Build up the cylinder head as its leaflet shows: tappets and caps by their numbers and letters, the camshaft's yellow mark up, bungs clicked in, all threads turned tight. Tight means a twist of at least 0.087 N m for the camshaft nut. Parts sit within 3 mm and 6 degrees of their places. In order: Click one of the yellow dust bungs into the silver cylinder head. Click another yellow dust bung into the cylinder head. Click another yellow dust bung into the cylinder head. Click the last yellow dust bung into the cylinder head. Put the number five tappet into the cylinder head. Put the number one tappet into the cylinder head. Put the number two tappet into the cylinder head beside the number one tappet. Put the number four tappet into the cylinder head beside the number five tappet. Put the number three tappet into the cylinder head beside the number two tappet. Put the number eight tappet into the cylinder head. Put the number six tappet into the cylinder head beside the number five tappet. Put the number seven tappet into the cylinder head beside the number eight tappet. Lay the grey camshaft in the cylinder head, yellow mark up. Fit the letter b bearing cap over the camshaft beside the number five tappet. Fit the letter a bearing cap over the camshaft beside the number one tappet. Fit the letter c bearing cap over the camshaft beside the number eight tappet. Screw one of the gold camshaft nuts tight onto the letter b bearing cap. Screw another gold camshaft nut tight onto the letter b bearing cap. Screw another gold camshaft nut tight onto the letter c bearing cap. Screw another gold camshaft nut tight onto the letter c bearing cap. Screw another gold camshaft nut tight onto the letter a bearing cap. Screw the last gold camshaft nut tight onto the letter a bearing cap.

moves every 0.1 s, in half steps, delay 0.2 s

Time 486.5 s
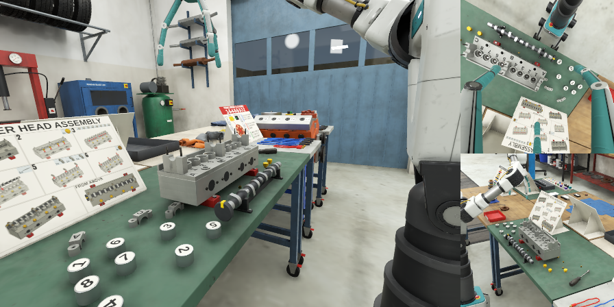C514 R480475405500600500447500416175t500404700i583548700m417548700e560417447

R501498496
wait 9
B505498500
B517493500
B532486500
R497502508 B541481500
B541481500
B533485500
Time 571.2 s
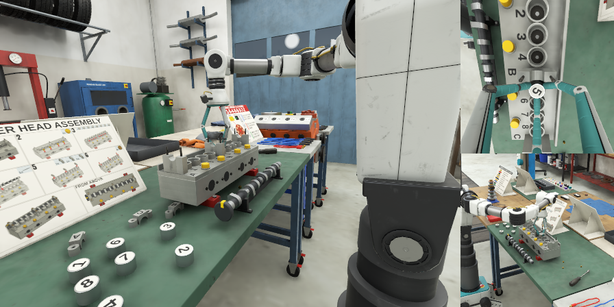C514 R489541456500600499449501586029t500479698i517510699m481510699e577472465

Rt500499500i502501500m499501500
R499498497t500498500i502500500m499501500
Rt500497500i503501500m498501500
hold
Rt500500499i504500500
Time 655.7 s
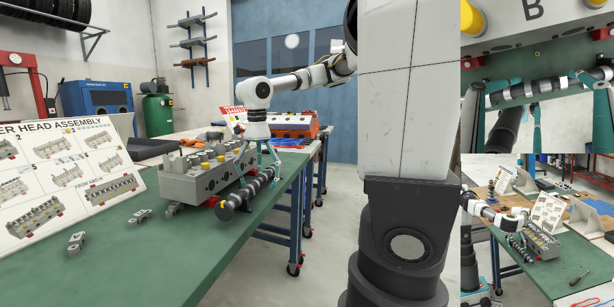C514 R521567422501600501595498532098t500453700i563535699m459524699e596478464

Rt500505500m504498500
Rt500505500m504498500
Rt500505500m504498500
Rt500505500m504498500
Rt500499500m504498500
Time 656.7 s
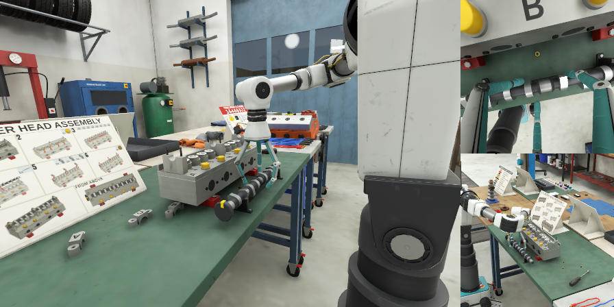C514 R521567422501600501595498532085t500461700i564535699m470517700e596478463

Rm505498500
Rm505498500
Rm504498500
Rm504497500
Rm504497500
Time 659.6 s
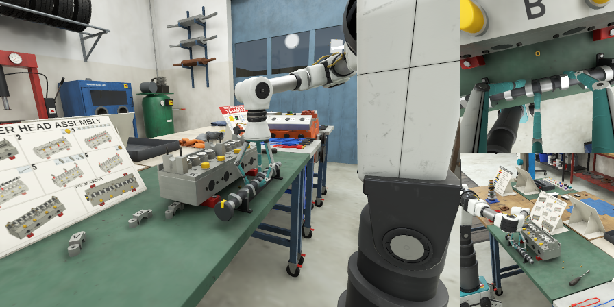C514 R521567422502600502595497532061t500467698i561535699m494504699e595478464

R499362494e517458499
R499360494t500543485i437460487m550472463e514460500
R498362496e507460500
R497372498e500464500
R486378503
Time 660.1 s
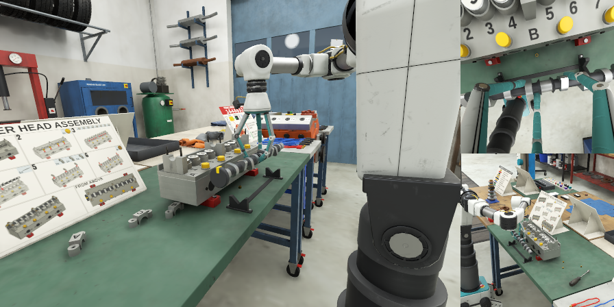C514 R521544423501600501595499532061t500466698i560536700m494503699e598472463

R475382510
R455394521
R438410529
R422434540499500502500i437459487
R411456545
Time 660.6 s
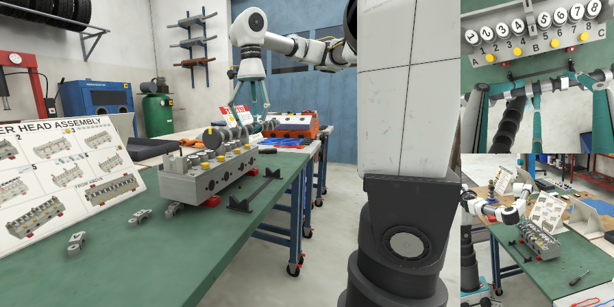C514 R516522425501600501595498532061t500466698i560536700m494503699e593465464

R405474550e441486502
R405486550501500503500
R406494549
R413502546i435462487
R431516536
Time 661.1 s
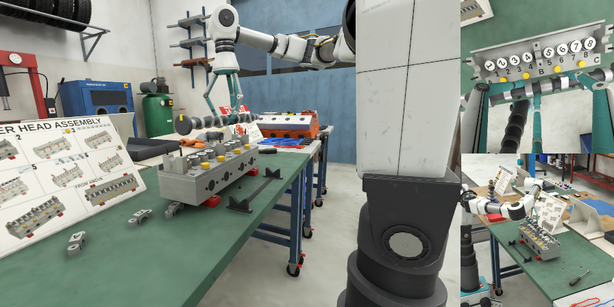C514 R496516436501600499595499532061t500466698i561535700m494503699e579462465

R450528525
R473534511
R492534502
R499520497
R503504495501500503500
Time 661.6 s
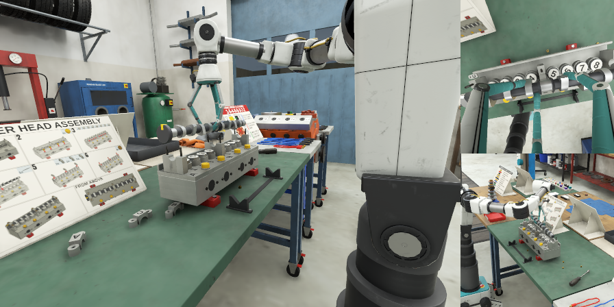C514 R484524444501600499595499532061t500466698i560536700m494503699e568464465

hold
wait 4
R502484494
hold
hold
hold
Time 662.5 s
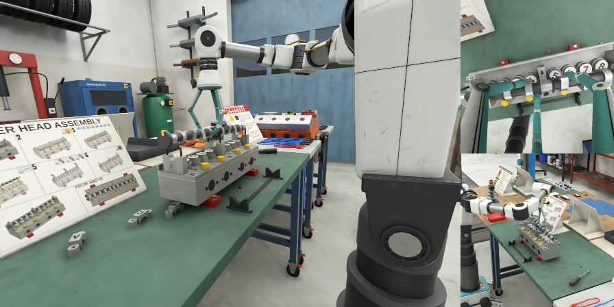C514 R484527443500600499595500532061t500466698i560536700m494503699e569466465

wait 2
R501496496506496499500
R500506493508494498500
R500518493508494498500
R500520493506496499500
R502520494
R502520494
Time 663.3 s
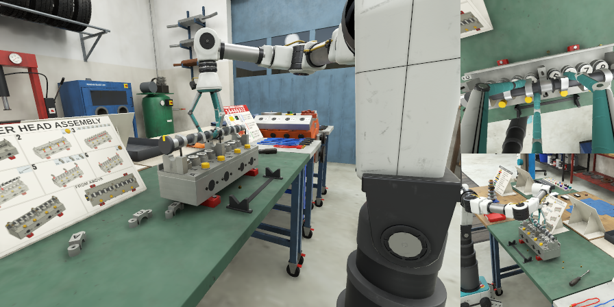C514 R484530443501600502594498534061t500466698i559536700m493503699e568467465

R502518494
R501516496
R502506497
hold
hold
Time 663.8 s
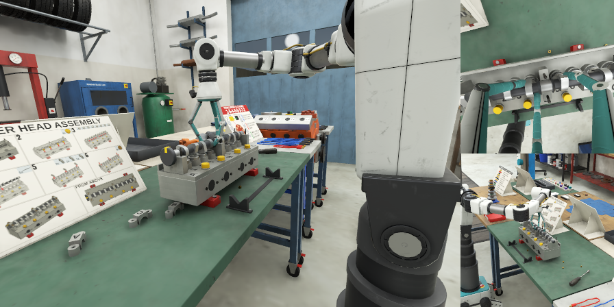C514 R484537443502600502594498535061t500466698i560536700m494503699e568469465

R501504498t500533490i450470494m539478475
R501502498t500511498i483490501m514492494
R501498498t500499500i501500500m499500500
R501496498t500499500i501501500m499501500
R501490498t500498500i501501500m499501500
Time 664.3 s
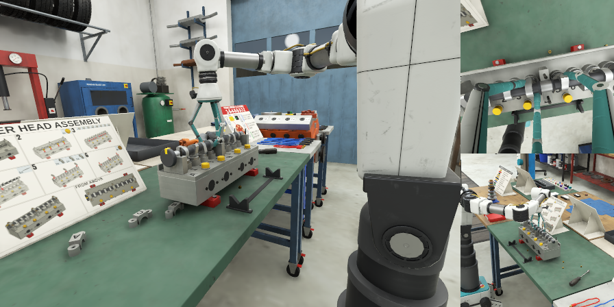C514 R484537443501600503594498535062t500466697i560536700m493504699e568470465

R502480497t500498500i501501500m499501500e504488501
R502466497t500493500i504502500m495503499
R502452497t500486501i510505500m483510499
R502438497t500482501i513507500m475515500
R499432497t500482501i515508500m471517501
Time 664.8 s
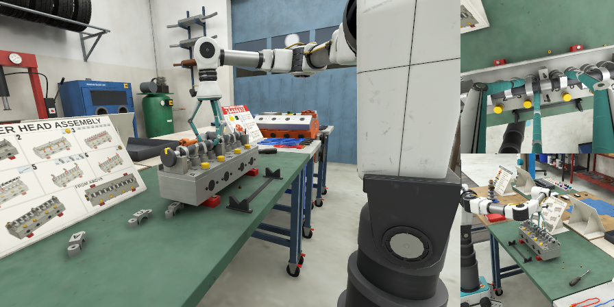C514 R484535443501600503594498535070t500461698i564538699m490506699e568468465

R499446497t500483501i511506500m471517501
Rt500484501m471517500
Rt500485500m476514499
Rm486508499
hold
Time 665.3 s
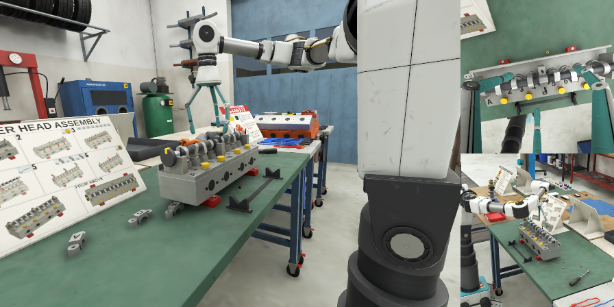C514 R484524443501600503594498535138t500432700i583549699m447530700e567464464

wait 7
Ri499499500
Ri498498500
Ri497498500
Ri497498500
Ri497498500
Ri497498500
Ri496498500
Rt500506500m505497500
Rt500511500i494496499m510494500
Rt500513500i491494499m511494500
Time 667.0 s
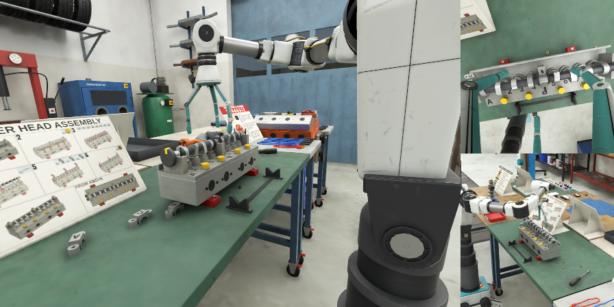C514 R484524443501600503594498535149t500423699i576544700m433538699e567464464

Rt500513500i490494500m511494500
Rt500513500i489494500m511494500
Rt500513500i488494500m511494500
Rt500512500i489494500m511494500
Rt500512500i489494500m511494500
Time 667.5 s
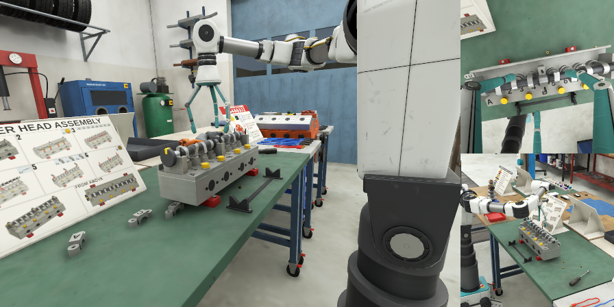C514 R484524443501600503594498535114t500442699i563536699m449530699e567464464

Rt500512500i489493500m510494500
Rt500512500i489494500m510494500
Rt500512500i489494500m510494500
Rt500512500i489494500m510494500
Rt500505500i490494500m510494500
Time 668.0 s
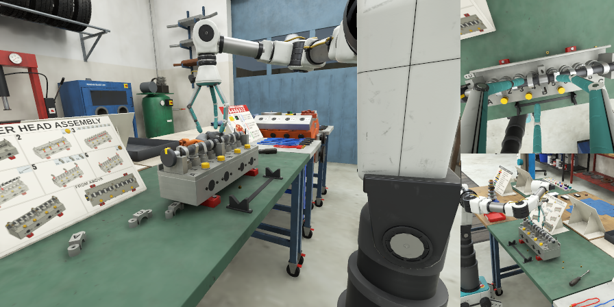C514 R484524443501600503594498535074t500462699i545526699m465520699e567464464

Rt500505500i490494500m504498500
Rt500503500i490494500m504498500
Ri490494500
Rt500504499i496498499m505497499
Rt500515496i485491495m519489494
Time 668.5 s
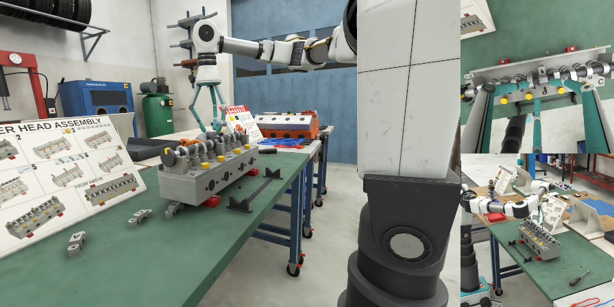C514 R484524443501600503594498535044t500474699i529517699m477514699e567464464

Rt500500501i498498500m500500501
Rt500495502i500500502m495503502
hold
hold
hold
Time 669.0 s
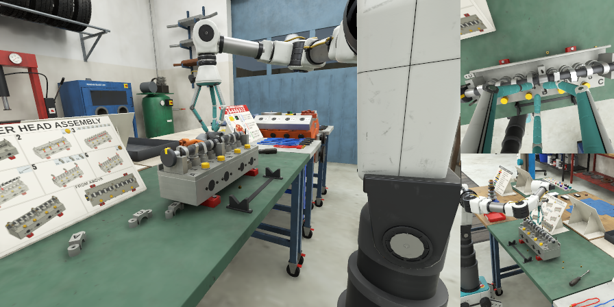C514 R484524443501600503594498535030t500478699i520511699m483510699e567464464

Rm499500500
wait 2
R497492491500498500500
R489482473501494498500
R474474445502488497500
R455472408505478496500
R438478379509470494500e392474472
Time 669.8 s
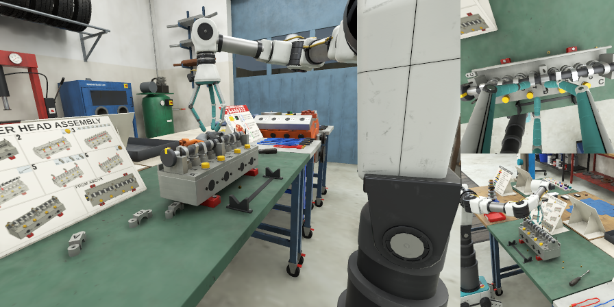C514 R483523441502600503593497537036t500476700i521512700m479512700e566464464

R431484361510462492500e371472459
R429490356511456490500e367462447
R433494358509454489500e368462435
R434502364509454489500e370468425
R436514367508454488500e376476416
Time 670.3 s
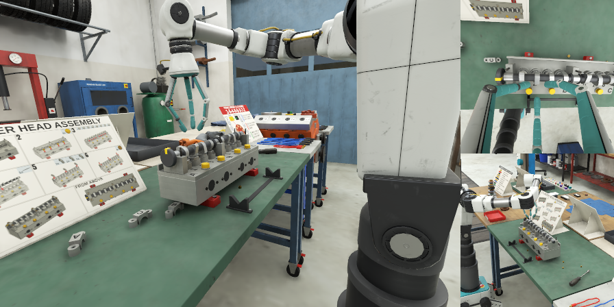C514 R469519416506599510581490558036t500476700i521512700m479512700e542458457

R439534374508454488500e384476410
R443562382507454486500e394494409
R455594404507456486500e408522418
R472624441506460487500
R491642477504468491500
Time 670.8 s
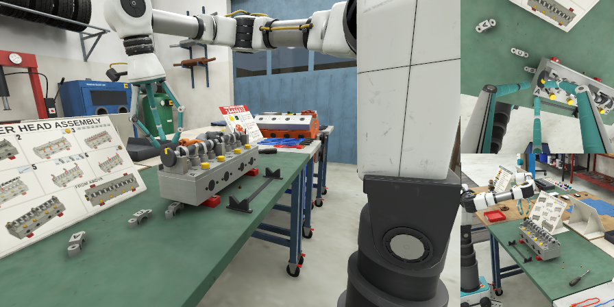C514 R456526390511598519555478581036t500476700i521512700m479512700e515452439

R509646508502476494500
R516628520
R516600520500494500500
R510564514
R506532506
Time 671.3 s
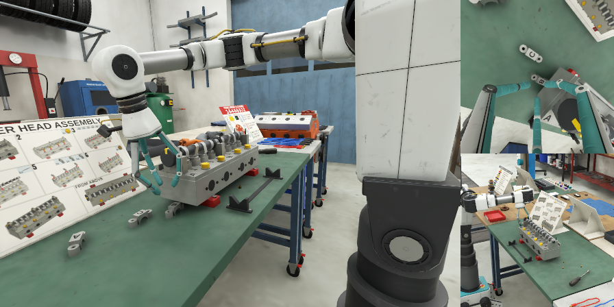C514 R455555387513596524536473589036t500476700i521512700m479512700e506465432

R502510501
hold
hold
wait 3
R499522497501500498500
R499544497501502498500
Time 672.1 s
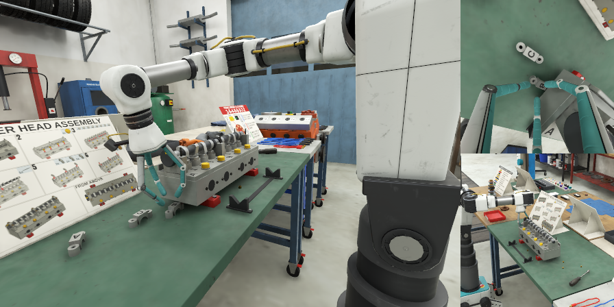C514 R456561389513596524536473589036t500476700i521512700m479512700e507469433

R499560497
R499556497
R501538498
R501518498
hold
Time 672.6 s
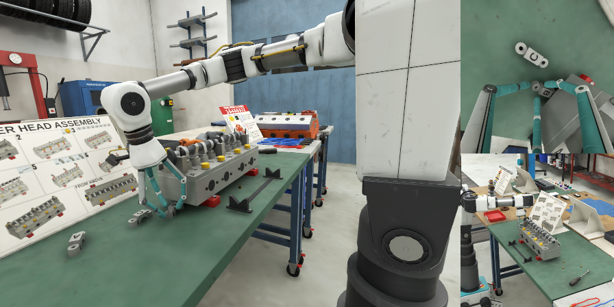C514 R456571389514596524537472589036t500476700i521512700m479512700e506474432

hold
hold
R502500497t500506500i495497500m505497500
Rt500512500i490494500m510495500
R501502498t500504499i495497499m505498499
R499500497t500509497i489494496m511494496
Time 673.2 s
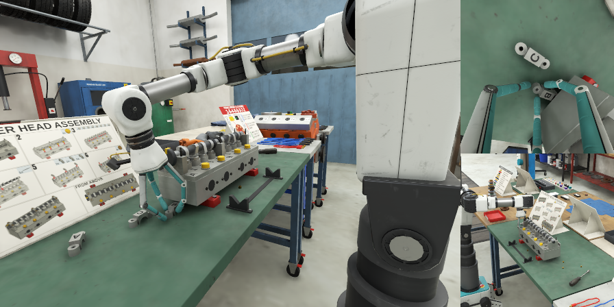C514 R456572389514596524537472589030t500479700i519511700m481511700e506476432

Rt500511496i485492494m515491494
hold
Rt500509497i486492495m514492495
Rt500509497i485492495m515492495
R505496489i485492494m515492494
